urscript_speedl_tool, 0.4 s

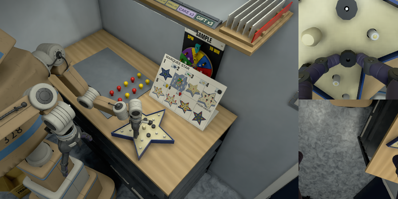R -244 755 364, 0 100 0, 41 0 91, 126, tips 0 -74 146, 0 74 147. L -57 1113 671, 0 100 0, -12 0 -99, 19, tips 0 18 145, 0 -18 146. Base. Camera 1158, 1 77 64, 100 -1 0

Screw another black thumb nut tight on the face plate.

speedl(in_tool([0.000, 0.000, 0.000, 0.00, 0.00, 0.00]), a=5) # right
rq_move(0) # right
set_thumb([0.000, 0.000, 0.000]) # right
set_index([0.000, 0.000, 0.000]) # right
speedl(in_tool([0.000, 0.000, -0.002, 0.00, 0.00, 2.22]), a=5) # left
rq_move(246) # left
set_thumb([0.000, 0.000, 0.000]) # left
set_index([0.000, 0.000, 0.000]) # left
set_base([0.000, 0.000, 0.000])
